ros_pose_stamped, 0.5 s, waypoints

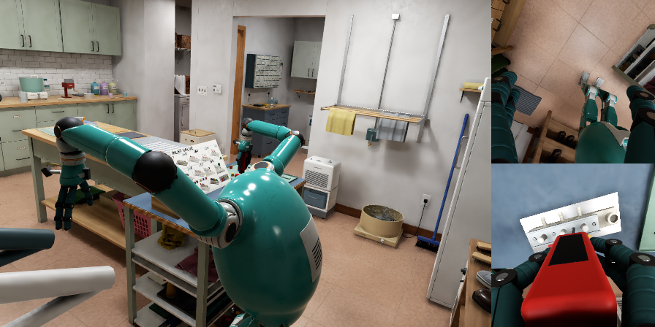R 323 -629 1029, 7 -3 -100, -19 -98 1, 36, tips 0 -26 145, 12 25 146, -12 28 146. L 397 427 1156, 0 -1 -100, 35 -94 1, 126, tips 0 75 145, 12 -74 147, -12 -74 147. Base. Camera -337 1059 1597, 34 -89 -29, -92 -37 7
right_pose: {position: {x: 0.3228, y: -0.6294, z: 1.0295}, orientation: {x: 0.995, y: -0.098, z: 0.035, w: 0.010}}
right_gripper: {position: 0.0359}
right_thumb: {thumb_x: 0.0000, thumb_y: -0.0265, thumb_z: 0.1447}
right_index: {index_x: 0.0115, index_y: 0.0254, index_z: 0.1458}
right_middle: {middle_x: -0.0115, middle_y: 0.0276, middle_z: 0.1465}
left_pose: {position: {x: 0.3975, y: 0.4267, z: 1.1556}, orientation: {x: 0.984, y: 0.176, z: 0.001, w: 0.003}}
left_gripper: {position: 0.1261}
left_thumb: {thumb_x: 0.0000, thumb_y: 0.0751, thumb_z: 0.1454}
left_index: {index_x: 0.0115, index_y: -0.0741, index_z: 0.1465}
left_middle: {middle_x: -0.0115, middle_y: -0.0741, middle_z: 0.1465}
base: {forward: 0.0000, left: 0.0000, turn_left: 0.000}

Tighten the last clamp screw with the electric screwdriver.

right_pose: {position: {x: 0.3210, y: -0.6302, z: 1.0475}, orientation: {x: 0.993, y: -0.110, z: 0.031, w: 0.009}}
right_gripper: {position: 0.0210}
right_thumb: {thumb_x: 0.0000, thumb_y: -0.0012, thumb_z: 0.1352}
right_index: {index_x: 0.0115, index_y: 0.0066, index_z: 0.1399}
right_middle: {middle_x: -0.0115, middle_y: 0.0068, middle_z: 0.1402}
left_pose: {position: {x: 0.3976, y: 0.4262, z: 1.1558}, orientation: {x: 0.985, y: 0.174, z: 0.001, w: 0.004}}
base: {forward: 0.0000, left: -0.0001, turn_left: 0.000}
